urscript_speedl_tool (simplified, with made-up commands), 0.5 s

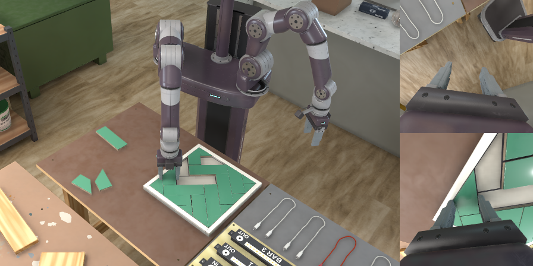R -43 1347 1260, 0 100 0, 100 0 8, 55. L 500 1170 1331, 0 100 0, -22 0 98, 66. Base. Camera 1382, 4 66 75, 100 -6 0

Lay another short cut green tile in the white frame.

right: speedl(in_tool([0.000, -0.016, -0.038, 0.00, 0.00, -0.04]), a=5)
right: rq_move(108)
left: speedl(in_tool([0.000, 0.001, 0.000, 0.00, 0.00, 0.00]), a=5)
left: rq_move(76)
set_base([0.000, 0.000, 0.000])
